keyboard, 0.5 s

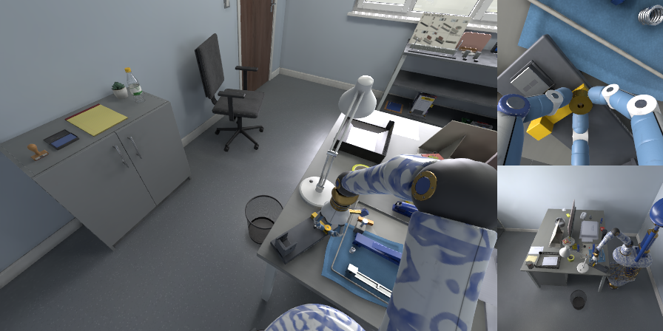R 292 722 381, 1 100 -1, -59 -1 -81, 19, tips 0 -18 145, 16 9 146, -14 9 145. Base. Head 31 46. Camera 764, 0 72 70, 100 0 0

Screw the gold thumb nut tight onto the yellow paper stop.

> r1 s1 e60 x16 thumb 0 5 -3 index -5 -3 -4 middle 6 -4 -4
